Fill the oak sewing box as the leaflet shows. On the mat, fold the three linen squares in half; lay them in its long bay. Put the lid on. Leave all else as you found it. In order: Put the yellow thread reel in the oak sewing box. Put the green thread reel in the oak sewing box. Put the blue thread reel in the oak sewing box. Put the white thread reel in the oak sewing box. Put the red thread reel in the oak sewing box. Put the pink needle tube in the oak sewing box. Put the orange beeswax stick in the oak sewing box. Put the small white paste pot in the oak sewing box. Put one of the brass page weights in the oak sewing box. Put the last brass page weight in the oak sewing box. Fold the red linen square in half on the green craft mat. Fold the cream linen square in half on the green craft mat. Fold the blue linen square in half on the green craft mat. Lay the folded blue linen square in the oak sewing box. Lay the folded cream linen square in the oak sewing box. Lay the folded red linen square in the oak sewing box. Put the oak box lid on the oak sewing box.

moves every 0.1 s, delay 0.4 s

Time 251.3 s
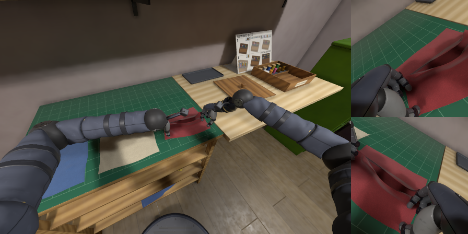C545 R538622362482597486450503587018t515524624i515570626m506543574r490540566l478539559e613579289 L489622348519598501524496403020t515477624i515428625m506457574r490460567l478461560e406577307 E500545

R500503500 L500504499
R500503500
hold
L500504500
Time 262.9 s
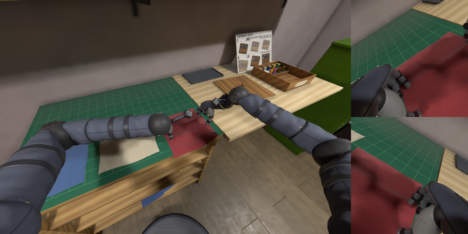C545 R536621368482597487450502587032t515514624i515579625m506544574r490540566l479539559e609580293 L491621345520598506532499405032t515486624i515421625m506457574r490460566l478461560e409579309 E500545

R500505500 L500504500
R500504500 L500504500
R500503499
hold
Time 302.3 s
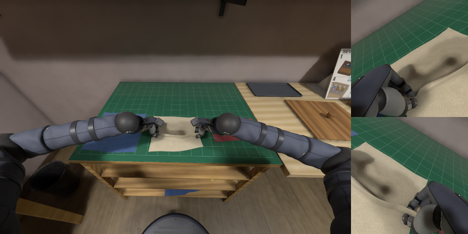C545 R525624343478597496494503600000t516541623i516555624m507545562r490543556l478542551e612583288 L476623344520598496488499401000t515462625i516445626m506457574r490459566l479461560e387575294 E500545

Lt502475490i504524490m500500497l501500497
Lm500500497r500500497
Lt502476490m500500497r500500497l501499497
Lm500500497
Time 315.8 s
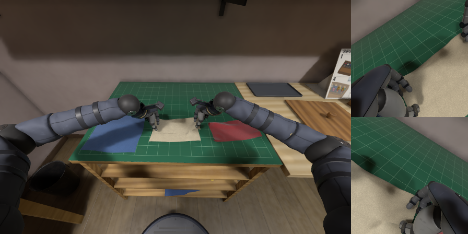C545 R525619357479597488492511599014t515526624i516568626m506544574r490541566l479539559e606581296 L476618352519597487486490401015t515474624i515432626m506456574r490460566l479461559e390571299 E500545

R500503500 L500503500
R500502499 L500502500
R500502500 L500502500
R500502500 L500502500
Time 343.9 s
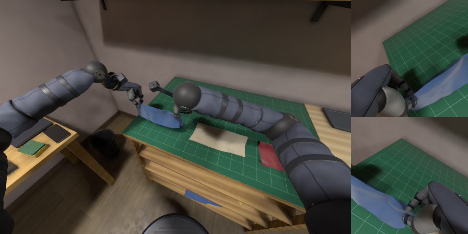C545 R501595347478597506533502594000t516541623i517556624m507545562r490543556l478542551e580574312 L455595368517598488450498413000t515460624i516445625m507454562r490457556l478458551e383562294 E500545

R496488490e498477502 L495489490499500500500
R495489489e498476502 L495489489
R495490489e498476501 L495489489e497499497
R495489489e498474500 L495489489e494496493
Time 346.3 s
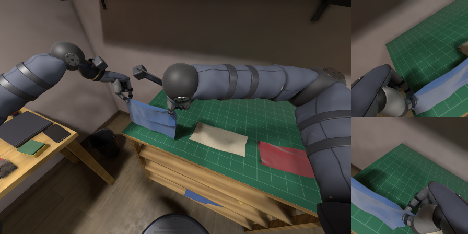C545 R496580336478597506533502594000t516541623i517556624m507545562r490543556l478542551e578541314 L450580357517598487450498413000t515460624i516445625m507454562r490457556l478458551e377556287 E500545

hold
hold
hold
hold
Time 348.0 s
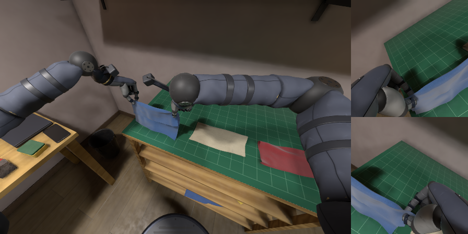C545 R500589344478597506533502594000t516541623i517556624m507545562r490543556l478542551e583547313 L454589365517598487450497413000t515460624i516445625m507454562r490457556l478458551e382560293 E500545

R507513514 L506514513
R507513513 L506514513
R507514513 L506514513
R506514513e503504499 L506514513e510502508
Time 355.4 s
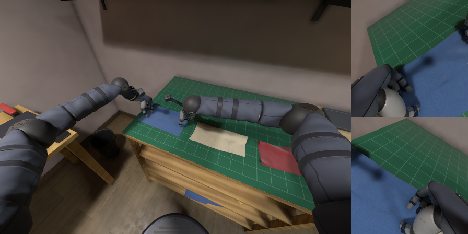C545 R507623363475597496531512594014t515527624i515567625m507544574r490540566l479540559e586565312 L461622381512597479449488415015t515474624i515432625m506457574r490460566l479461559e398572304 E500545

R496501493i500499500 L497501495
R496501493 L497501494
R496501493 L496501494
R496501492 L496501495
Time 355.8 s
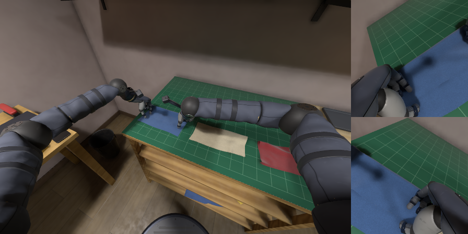C545 R505623360475597496531512594014t515527624i515568626m507544574r490540566l479540559e586565312 L460622379512597479449488415015t515474624i515432626m506457574r490460566l479461559e396572303 E500545

R496501492 L497500495i501501499
R496501493 L497500495
R496501493 L497500495
R496501493i501498499 L497500495i500499500
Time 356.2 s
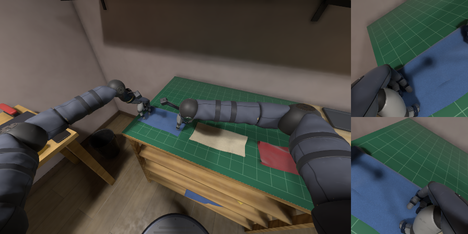C545 R503623357475597496531511594014t515527624i515568626m507544574r490540566l479540559e585565312 L458622377512597479449488415014t515474624i515433626m506457574r490460566l479461559e394572301 E500545

R496501493 L498500495i499499501
L498500497
R499500499 L499500499
hold
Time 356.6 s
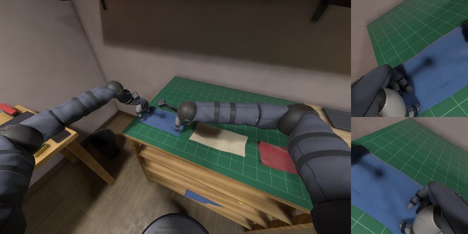C545 R502623354475597497531511594014t515527624i515568626m507544574r490540566l479540559e585566312 L457622374512597479449488415014t515474624i516434625m506456574r490460566l479461559e392572299 E500545

Ri499501500
R500500499i499501501
R499500497e499496501 L498501497e497496499
R497500495 L497501495
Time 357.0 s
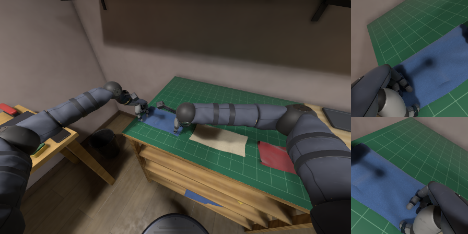C545 R501623353475597496531512594013t515527624i516566625m507544574r490540566l479540559e584566313 L456622373512597479449488415015t515474624i515433626m506456574r490460566l479461559e391572298 E500545

R496500493 L495501494i500500499
R496501492 L495501494
R496501493 L495500494
R496501493 L496500495
L498500497
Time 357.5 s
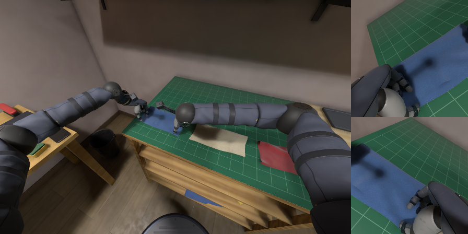C545 R500622351475597496531511594014t515527624i515568626m507544574r490540566l479540559e583565313 L455622372512597479449488415015t515474624i515432626m506456574r490460566l479461559e389571297 E500545

hold
hold
Ri500499499 Li499500501
R500500500
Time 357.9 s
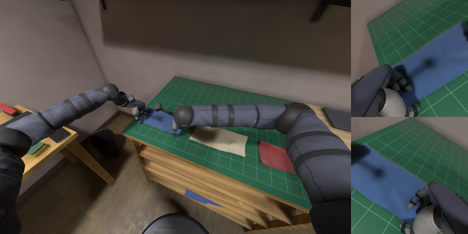C545 R499622348475597496531511594014t515527624i515568626m507544574r490540566l479540559e583565313 L454622370512597479449488415015t515474624i515433625m506456574r490460566l479461559e387571296 E500545

R500498500 L500497500
R500494500 L500495500
R500492500 L500493500
R501492501i500501501 L500492501i500501500
R503490506 L503489507
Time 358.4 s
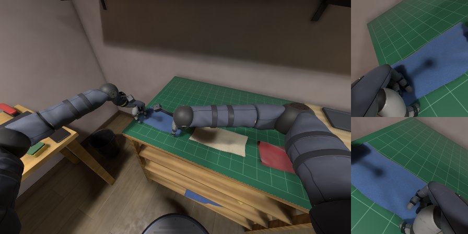C545 R498622348475597496531512594014t515527624i515567625m507544574r490540566l479540559e582565313 L454622370512597479449488415014t515474624i515433626m506456574r490460566l479461559e387571296 E500545

R506487513 L506486513
R507485516 L508485516
R508485516 L508485516
R507485516 L508485515
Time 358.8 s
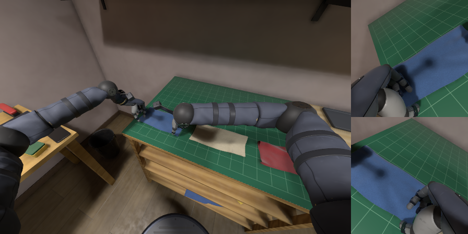C545 R499619348475597496531512594014t515527624i515567625m507544574r490540566l479540559e583564313 L454619370512597479449488415015t515474624i515432626m506456574r490460566l479461559e387570296 E500545

R507486515 L507486514
R505491509 L504491509
R502497503
L500500501
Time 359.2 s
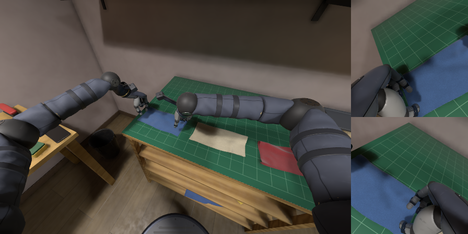C545 R502613355475597496531512594014t515527624i515568626m507544574r490540566l479540559e584561313 L457613376512597479449488415014t515474624i515433626m506456574r490460566l479461559e392568300 E500545

L500500500
hold
hold
R500502506500498498500t500499500e498497501 L504502504502502501500t500501500i500499499
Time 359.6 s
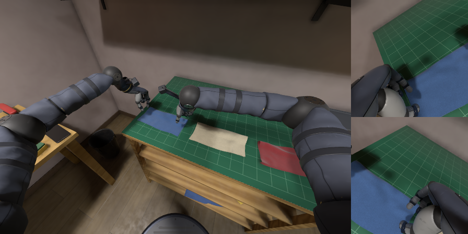C545 R503610358475597496531512594014t515527624i515568626m507544574r490540566l479540559e585559313 L458610380512597479449488415014t515474624i515433626m506456574r490460566l479461559e395566303 E500545

R500504512501495496500t500498500i500501500e495496502 L509504508504505502500t500502500i500498499
R500505515501494495500e492498503 L512505509504506502500i500498500
R501506515501495495500t500497500i500502500e492498503 L511506509504506502500t500502500i500497500
R500505515502495495500t500498500 L511506509505506502500
R500504515502495495500t500498500i500502500 L510504509505506502500t500502500i500498500
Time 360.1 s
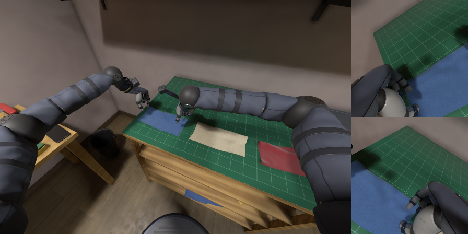C545 R503610359476597496530511595014t515526624i515568626m507544574r490540566l479540559e585559313 L459610381511597480448489415014t515474624i515433626m506456574r490460566l479461559e396567304 E500545

R500504514501494495500 L511505508504506502500
R500504514501494495500t500498500i500502500 L511505509504506502500t500502500i500498500
R501505514502495495500 L511505509505506502500
R500505514502495495500 L510505508505505502500
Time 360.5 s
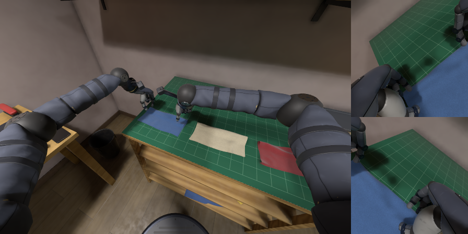C545 R504613366484599496523508597018t515523624i515570626m507544574r490540566l479540559e582558314 L463613385507599486441492420018t515476624i515430625m506456574r490460566l479461559e401568307 E500545

R500508508 L506508505503503501500
R500510503 L502511502
R500512500 L500512500
R500512500 L500511500
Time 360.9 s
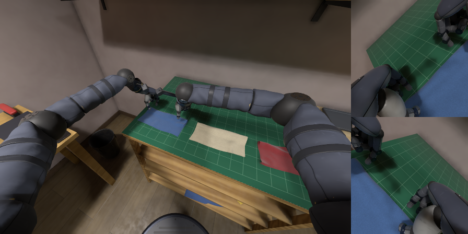C545 R504615372492600496515505599021t515522624i515572626m507544574r490540566l479540559e578558315 L468615389502600491434495425021t515478624i515428625m506456574r490460566l479461559e406569309 E500545

R500509499 L500509500
R500506500 L500506500
R500504500 L500504499
R500504499 L500503499
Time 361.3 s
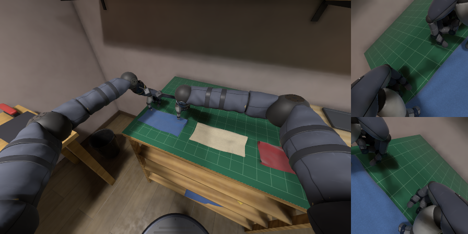C545 R504619374494600497512504599021t515521624i515572626m507544574r490540566l479540559e576560315 L470619390501600494432496427021t515478624i515428625m506456574r490460566l479461559e408571310 E500545

R500504499 L500504500
R500504500 L500504500
hold
R500502500
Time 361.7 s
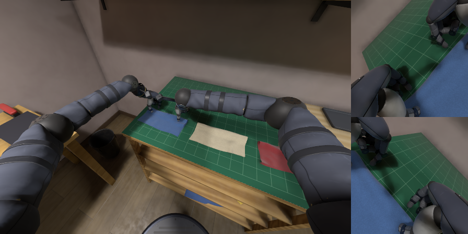C545 R504622374494600497513504599021t515521624i515572626m507544574r490540566l479540559e576562315 L470622390501600494432497427021t515478624i515428625m506456574r490460566l479461559e409573310 E500545

hold
Ri499502499
Rt500501500i499500499 Lt500499500i500499500
R500502499500500500500 L499503499500500500500t500495500i500503500m500500499r500500499
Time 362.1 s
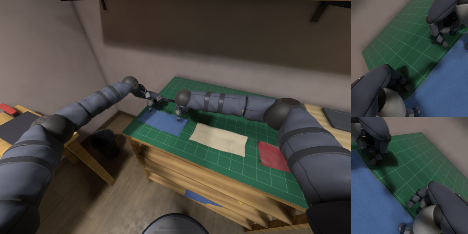C545 R504623375494600498513503599021t515521624i515571626m507544574r490540566l479540559e576563316 L470623390502600494432497427021t515478624i515428625m506456574r490460566l479461559e409573310 E500545

R500502498501500500500t500503500i500498500 L499503498501500499500t501491499i501508499m500500497r500500497l500500498
Rt501505499i501497500 L498503498t501485497i501514497
R500502498t501510498i502491499m500500497r500500497l500500498 Lt501487497i502515497m500500497r500500497l500500497
R500502497t501516496i502484497 L498502499t501490497i501510498m500500497r500500497
Rm500500497r500500497l501500497e501497500 L499501499t500497500i500502500m500500497r500500497l501499498
R500501498t501512497i502487496m500500497r500500497 L499500498m500500497r500500497l501499498
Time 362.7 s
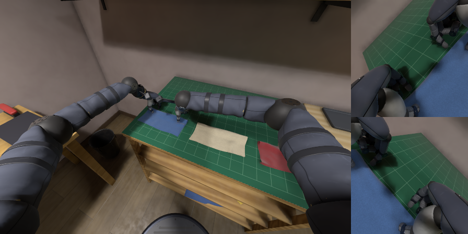C545 R504624374494600499512502599020t515523624i515572625m507544574r490540566l479540559e576563315 L469623390503600496432499427014t515472624i515431625m506456572r490460564l479461558e408574309 E500545

R499500498t501509498i501491497m500500497r500500497l501501498 L499500498i500500501m500500497r500500497l500499498
R500499498i500493498m500500497r500500497l500500498 L498500498499500501500m500500497l500500498
R500499498t500506499i500493499m500500497r500500497l500500498 Li500502500m500500497r500499498l500500498
Rm500500497l500500498 L499501499l500499498
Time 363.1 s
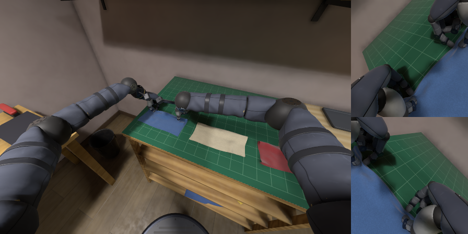C545 R504624373494600499513502599000t516538621i517559623m507544570r490540563l479540557e577563315 L469624390503600495432498427000t516462621i517442623m506456569r490460561l479460555e407574309 E500545

R500500499m500500497r500501497l500501498 L499501498t500498500i500503499m500499498e498497500
R500500498499500500500t500505499i501495499m500500497l500501498 L498501498t500497499i500504499r499499499l500499499
R500501498t500502500i500497500m500501498 Lr499499499
Rt500500501i500500501r499501499l500501499 Lt500498500m500500499l500500499
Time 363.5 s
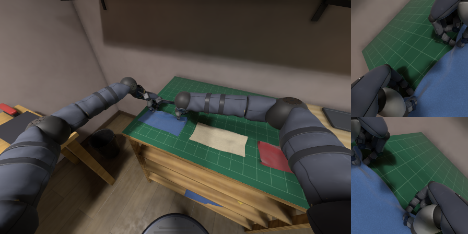C545 R504624372494600498512502599000t516541621i516556623m507544567r490540559l479540554e577562315 L468623389502600495432497427000t516462622i517442624m506456565r491460558l479459553e407574309 E500545

Rt500499501m500501500r499502500 Lr500499499
Rt500499501i500501501m500500502r500501501l500500501 Li500502500
Rt499498501i499502501m499499504r500500503l501499503 Lt500500501r500499499
Rt499500500i500501500m499499505r500499504l501498504 L499501500t500499500m500500501r500500501l501500501
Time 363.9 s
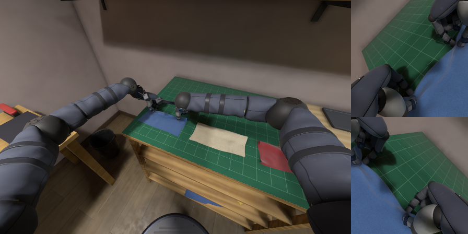C545 R504624372494600498513503599000t516540622i516555624m507545563r490541557l478541552e577562315 L468624388502600495432497427000t516460622i516443623m506455563r490458557l478458552e406573308 E500545

R500501500t500507498i501494498 Lt500493497i501509497m500500502
Rt501514495i502487495m500501500r499500500l500501500 Lt501486495i502515495m500500501r500500501
Rt502516494i503485494m500501497r500501498l500501498 Lt501487495i503515494r500499500
Ri503485494r500501497 Lm500500499r500499499l500500499
Rm500500497l500501498 Lt502487495i503515494
Rr500501498l500501498 Lt501487495
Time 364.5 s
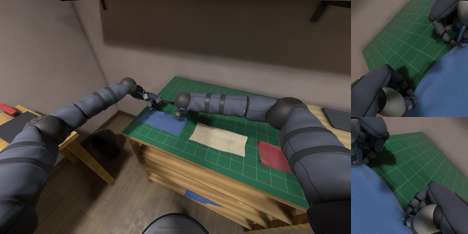C545 R504624372494600498512503599000t516540623i517555624m506544568r490541561l479540555e577562315 L468624388502600495432497427000t516459622i516443624m506456564r490458557l479458552e406573308 E500545

Rm500500498r500501498 Lm500499499
Ri501485493
Rl500500499
hold
Rt501516494
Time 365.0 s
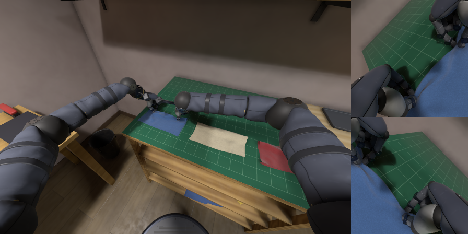C545 R504624372494600498513503599000t517541623i518555624m506545564r490543557l478542552e577562315 L468623389502600495432497427000t517458622i517444624m506455563r490457556l478458551e406573308 E500545

R500500500
R500498500 L499499499t501487495
R500496500 L499496499
R500494500 L499494500
R500492500i502484493 L501492501t501486495i502515494
R500492500 L501492500
R500493500 L501493500i501516493
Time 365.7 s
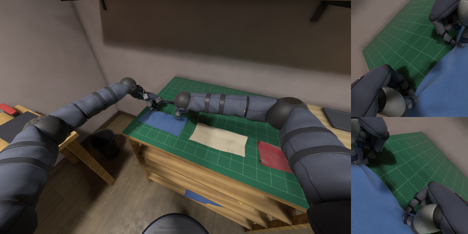C545 R504623372494600498513503599000t516541623i517555624m506545563r490543556l478542551e577562315 L468623388502600494432497427000t517458622i518444624m506455562r490457556l478458551e405573308 E500545

R500493500 L500493500t500486494
R500493500 L500493500
R500494500 L500493500
R500494500 L500494500
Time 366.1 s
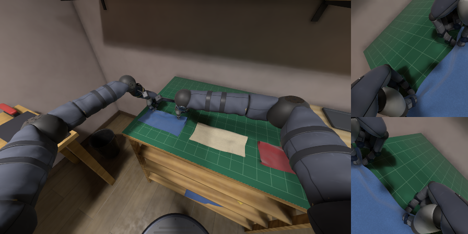C545 R504621372494600498513503599000t515541623i517555624m506545563r490543556l478542551e577561315 L468621388502600494432497427000t517458623i519444624m506455562r490457556l478458551e405572308 E500545

hold
hold
hold
hold
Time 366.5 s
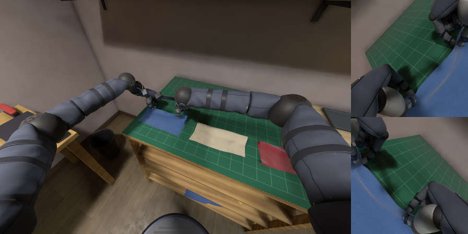C545 R504618372494600498513503599000t515541623i517555624m506545563r490543556l478542551e578560315 L468618388502600494432497427000t516458623i516444624m507455562r490457556l478458551e405570309 E500545

hold
hold
hold
hold
hold
L500499499
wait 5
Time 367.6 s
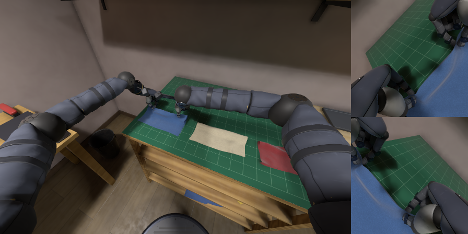C545 R504617372494600498512503599000t515541623i517555624m506545563r490543556l478542551e578559315 L468617388502600494432497427000t516458623i516444624m507455562r490457556l478458551e405570309 E500545

R499492496 L499493497
R497484493 L498485494
R497480492 L496480492
R497481492e499488501 L496481491
R497482492e500487500 L496482492e494496498
R496483492 L497482492e492490497
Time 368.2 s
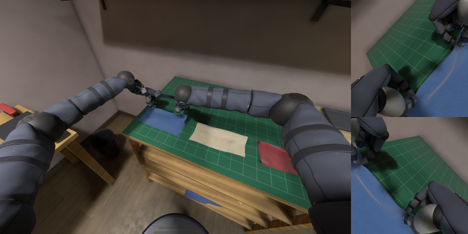C545 R503615370494600497513503599000t515541623i517555624m506545563r490543556l478542551e578559315 L467615387502600495432497427000t516458623i516444624m507455562r490457556l478458551e404570308 E500545

R497483492500499500500 L497483492e491488496
R497484492 L497484491500499500500e491489496
R499484492500499500500 L497484490e492492496
R498485492500498500500 L497485490499498500500
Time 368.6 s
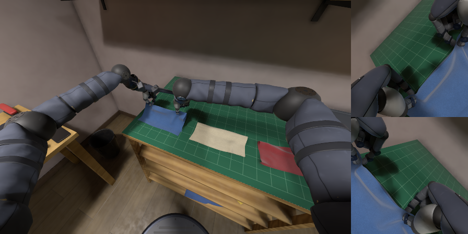C545 R502606367494600498513503599000t515541623i517555624m506545563r490543556l478542551e578553315 L466606384502600495432497427000t516458623i516444624m507455562r490457556l478458551e400566306 E500545

R498484492 L497484490
R499484493499498499500 L498484490500498500500
R504485495499496500500 L502486490500496500500
R510487498500494500500 L506487491500494500500
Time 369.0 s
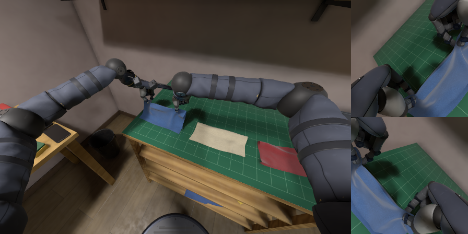C545 R501600364494600498511503599000t515541623i517555624m506545563r490543556l478542551e579550315 L464600380502600495433497426000t516458623i516444624m507455562r490457556l478458551e397562305 E500545

R513488500500493500500 L509487491500493500500
R513488500500492500500 L510487491500493500500
R512487500500493500500 L509488490500493500500
R511487500500493500500 L509488490500493500500
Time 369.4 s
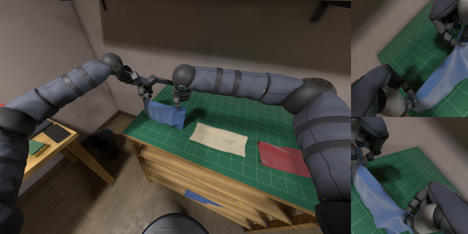C545 R502594361495600497506503600000t515541623i517555624m506545563r490543556l478542551e580547314 L465594376502600495437497423000t515458623i516444624m507455562r490457556l478458551e394560303 E500545

R511487500500493500500 L509487490500493500500
R512488501500493500500 L509488490499493500500
R512491501500492500500e513496493 L509491490499492500500
R512494501500491500500e515498492 L510494490500492500500
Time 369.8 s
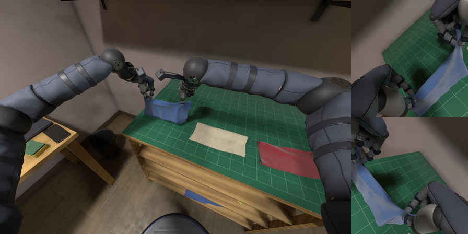C545 R507588361495600497495503600000t515541623i517555624m506545563r490543556l478542551e587546312 L468588372503600495445498416000t515458623i516444624m507455562r490457556l478458551e394557303 E500545

R512495501500491500500e515500492 L510495489500492500500
R511495501500492501500 L510495489500491501500
R511495501500492501500 L510496489500491501500
R512496501500491500500 L510496489500491500500
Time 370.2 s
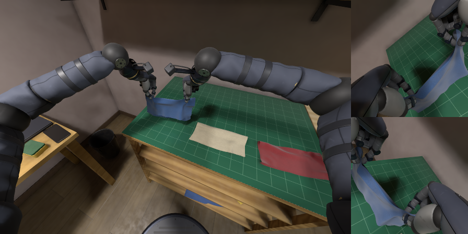C545 R512584362496600496484503599000t515541623i517555624m506545563r490543556l478542551e592544309 L472584368504600495455497411000t515458623i516444624m507455562r490457556l478458551e394554304 E500545

R511496501500491500500 L511495489500491500500
R510496501500492500500 L511495489500492500500
R510495501500492500500 L511495489500492500500e507492504
R511495501500491500500 L511495489500491500500e510489505
